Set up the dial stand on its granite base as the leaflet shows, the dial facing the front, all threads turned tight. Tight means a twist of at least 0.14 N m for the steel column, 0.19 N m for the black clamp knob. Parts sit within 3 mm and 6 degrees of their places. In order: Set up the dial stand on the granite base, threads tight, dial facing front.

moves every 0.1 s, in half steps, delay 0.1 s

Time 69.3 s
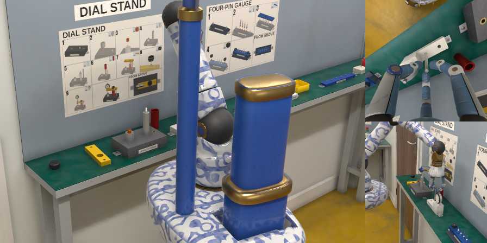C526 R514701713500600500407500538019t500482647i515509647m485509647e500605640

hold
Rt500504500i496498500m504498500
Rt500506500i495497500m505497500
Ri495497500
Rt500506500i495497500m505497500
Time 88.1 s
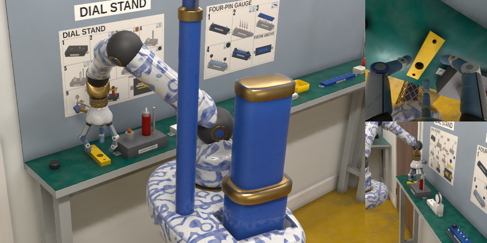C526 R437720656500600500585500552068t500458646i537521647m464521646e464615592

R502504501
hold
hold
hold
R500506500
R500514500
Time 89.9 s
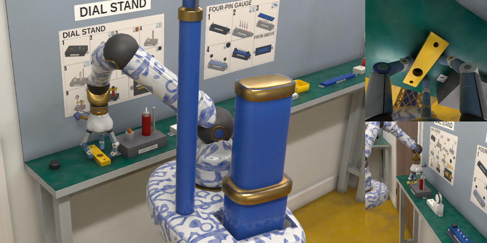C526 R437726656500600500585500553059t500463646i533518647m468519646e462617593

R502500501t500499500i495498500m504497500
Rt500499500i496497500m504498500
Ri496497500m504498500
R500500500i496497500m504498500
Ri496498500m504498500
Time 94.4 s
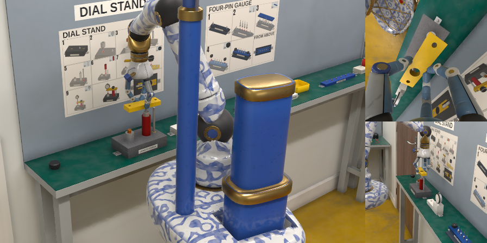C526 R470689680500600500439500579023t500461646i504507643m490507642e495595609

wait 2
R500500500
R500504500498498499500
R497508501496496498500
R497508501495496496500
R497508501495496496500
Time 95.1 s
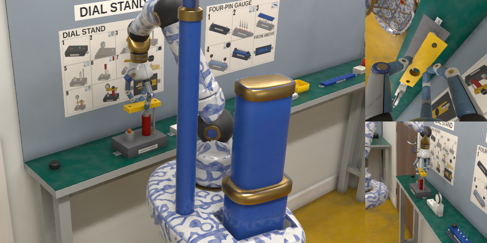C526 R469690680501600499437502578023t500461646i504507644m490507642e493596610

R497508501497496496500
R497510501496496498500
R499510502
R499508502
R500508500
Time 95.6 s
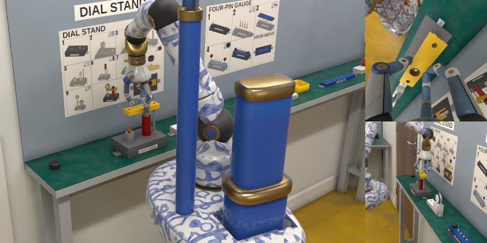C526 R469693680503600496435505576023t500461646i504507644m490507642e490597612

R500510500
R500510500
R501508498
R501508498
R500508500
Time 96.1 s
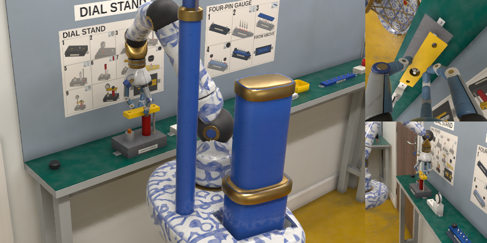C526 R469696680503600496435505576023t500461646i504507644m490507642e489598613

R500510500
R500508500i499481493m500486496
R500506500
R500504500
R500502500
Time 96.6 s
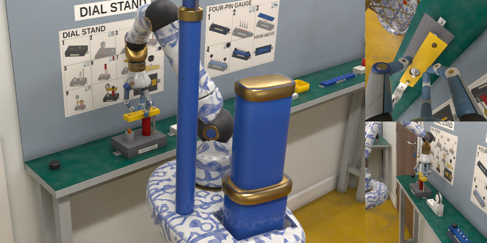C526 R469698680503600496435505576023t500461646i504507644m490507642e488599613

R502502501
hold
R500498500
hold
hold
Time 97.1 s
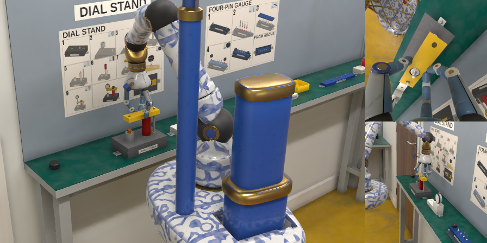C526 R469698680503600496435505576023t500461646i504507644m490507642e488599613

hold
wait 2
R500500500t500526491i497485494m502490496
Rt500512497i498495498m501496499
Rt500499500i501500500m499500500
Ri501500500m499500500
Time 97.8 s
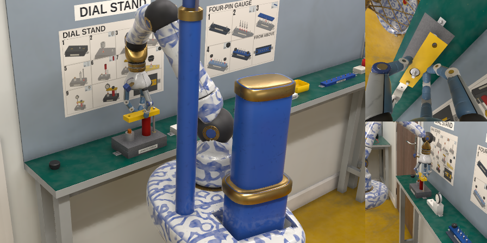C526 R469698680503600496435505576025t500460646i504508644m490507643e488599614

Rt500498500i502500500m498500500
Rt500499500i503500500m498501500
Rt500497500i504501500m496501500
Rt500493500i517506502m484508503
Ri525509502m482509503
R500500500501500498500t500498500i522509502m485508503
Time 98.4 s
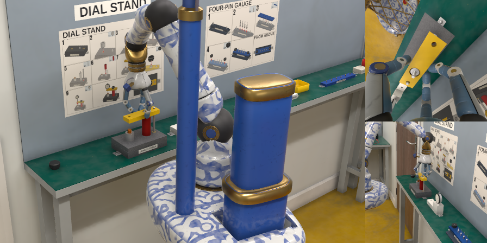C526 R469698680503600496435505576042t500454647i514511645m481512644e488599614

Rt500502500m491505502
R500494500t500504500
R502486501t500504500
R502472501t500504500
R501458498t500505500
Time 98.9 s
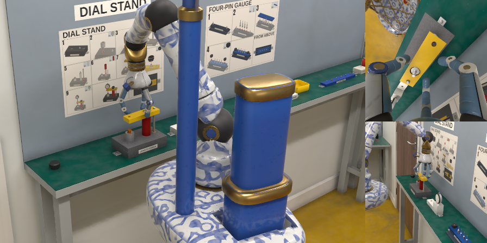C526 R469696680504600496435505576062t500456647i531519646m469518647e490598613

R497432492t500505500
R495406482t500505500
R490396464
R480398444
R465414424
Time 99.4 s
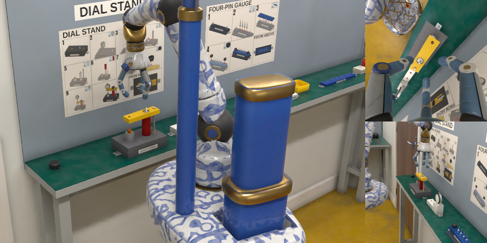C526 R467674675504600497435505576058t500462647i532519646m468519647e503591606

R452434409
R436458406
R422482408
R409506415497492501500
R402520425497480501500e442514477
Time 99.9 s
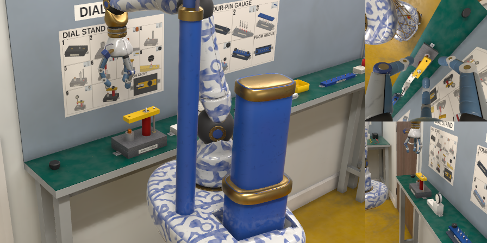C526 R450662652504600497435505576058t500463647i532519646m468518647e508590600

R406530440496454503500
R415534456496424505500
R430534471497406507500
R437534479497398507500
R441534485497394505500
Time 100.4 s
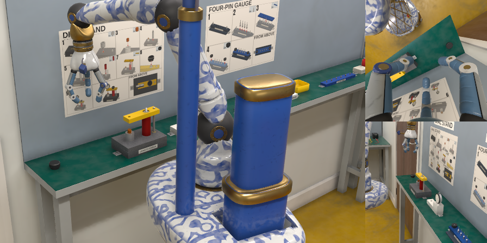C526 R428670639503600497403504525058t500463647i532519646m468519647e492595598

R445532490497394505500
R451532492498396508500e465518508
R454532494498396508500e468518507
R454534494499394506500
R454536498500394504500
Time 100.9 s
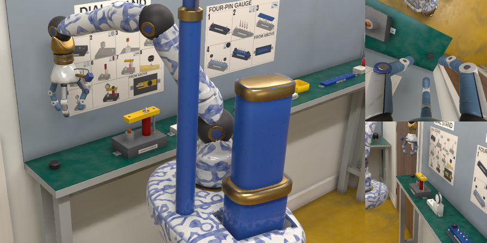C526 R414679636502600498426500433058t500463647i532519646m468518647e482600601

R458540500500396504500
R460546501500398504500
R468566503500416504500
R477590502501442503500e467526509
R488598501501470503500e470526503
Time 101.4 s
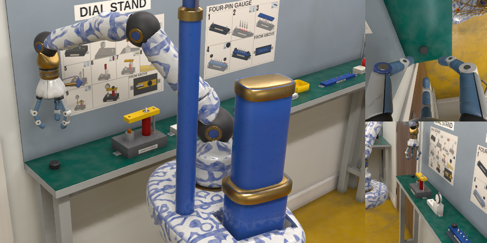C526 R403694637501600499505499400058t500463647i532519646m468519647e472608606

R498592499501490503500
R502574501
R502556501
R502540501
R502528501
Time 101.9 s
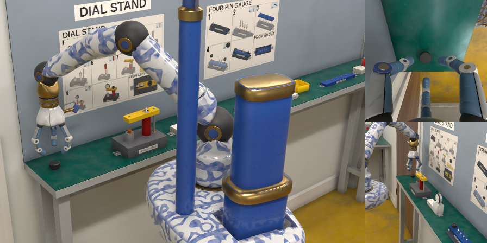C526 R402714637501600500514500401058t500463647i532519646m468519647e467613608

R501520498
R501516498
R500512500
R500508500
hold
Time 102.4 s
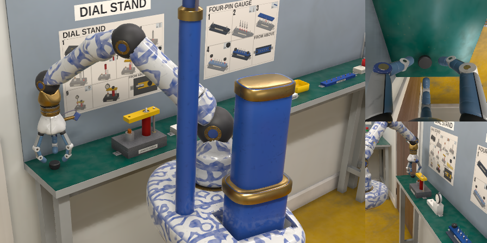C526 R402719637500600500513500401058t500463647i532519646m468519647e466615608

hold
R499506502t500501500i500499501m501499500
R498514504t500505500i497497501m504497500
R496520503i496497500
R497520501t500503499i497498499m503498499
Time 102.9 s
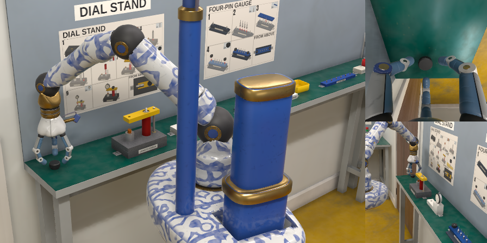C526 R402722637500600500513500401053t500466647i531517647m470517647e464616609

R500518500t500507498i491495497m509495497
R502512501t500501500i499500500m501500500
Rm499501501
R500502500
hold
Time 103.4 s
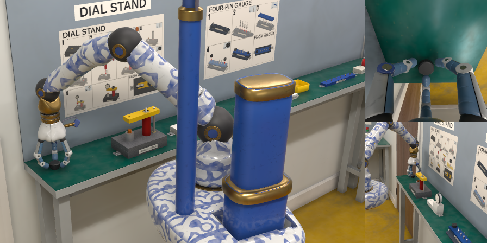C526 R402725637500600500513500401045t500469646i527516646m474515646e463617609

hold
Rt500502500i498499500m502499500
Rt500505500i496498500m504497500
Rm504497500
Rt500505500i496497500m504497500
Rt500505500i496497500m505498500
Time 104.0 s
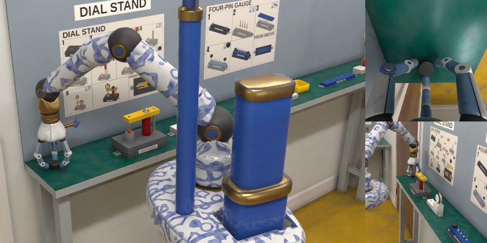C526 R402725637500600500513500401037t500474646i524514646m477513647e463617609

Rt500505500i496497500m505498500
Rt500505500i496498500m505498500
Rt500502499i497498499m504498498
Rt500507497i490495496m510494495
Rt500512494i484491492m515490491
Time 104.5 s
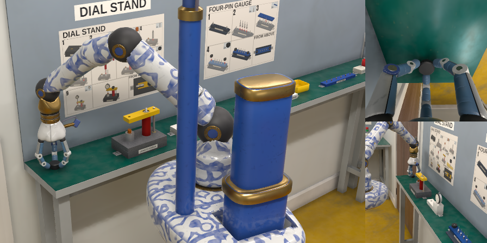C526 R402725637500600500513500401031t500477647i521512647m480512647e463617609

R500498500t500513494i483491491m516490491
R500490500i484491492m515491492
R502480501
R505468504
R510452507e519478491
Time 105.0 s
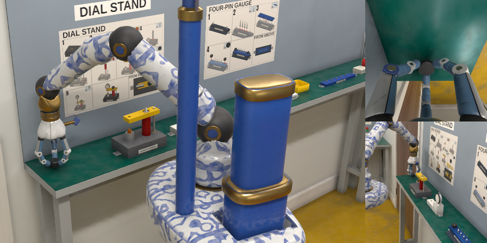C526 R402721637500600500513500401029t500478646i520511646m481511646e465616609

R527432517
R548414529
R569412541
R581420549
R590430553501502498500
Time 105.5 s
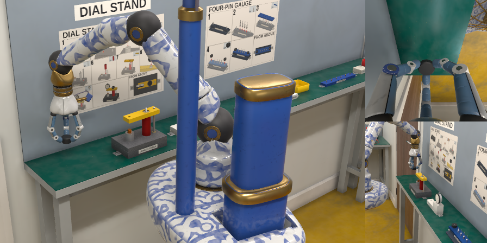C526 R416701646499600500513500401029t500478646i520511646m481511646e480603609

R597436557
R600444560499502497500
R602450561e562472500
R603456562e556476498
R606460561501502498500e555480500
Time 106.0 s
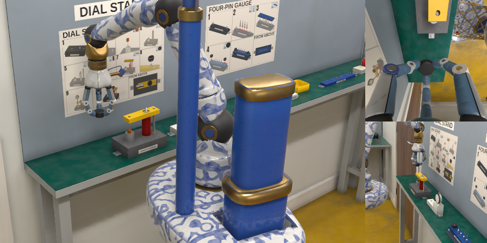C526 R443686661500600500512500401029t500478646i521511646m481511646e499593610

R609468565e550484501
R607474564
R593484557498502499500
R577494547
R558504536501502498500i484492492m514490493
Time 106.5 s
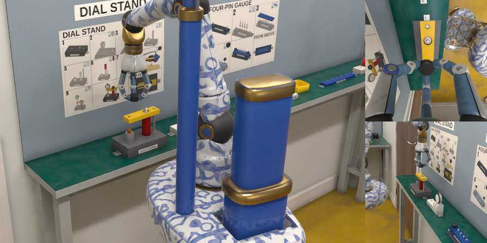C526 R469680676499600499510499401029t500478646i521511646m481511646e509591611

R542510524
R524516514
R510520507
R504518502
R500514500
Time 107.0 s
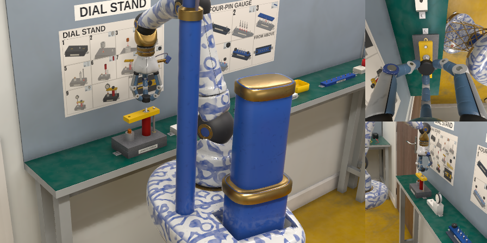C526 R475685680500600500509500400029t500478646i520512646m480511646e509591613

R500508500
R500506500
hold
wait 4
R500502500
R500506500i485491493m515491493
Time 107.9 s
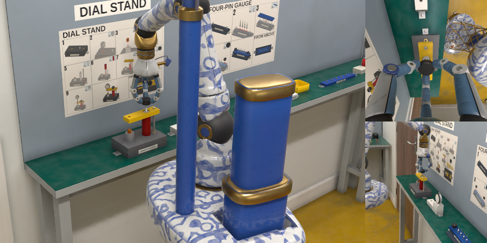C526 R475686680500600500509500400029t500478646i520512646m480511646e508591613

R500508500
R500510500
R500510500
R500510500
R500510500
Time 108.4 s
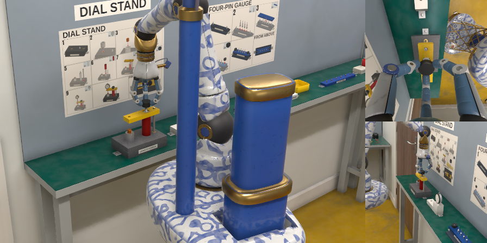C526 R475689680500600500509500400029t500478646i520512646m480511646e507592614

R500510500
R500510500
R500508500
R500506500
R500504500
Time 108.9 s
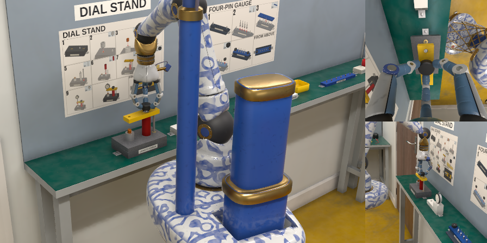C526 R475691680500600500509500400029t500478646i520512646m480511646e507592615

R500502500
hold
hold
R500502500500518500500
R500502500500538500500i485490492m516491492
R500502500500566500500
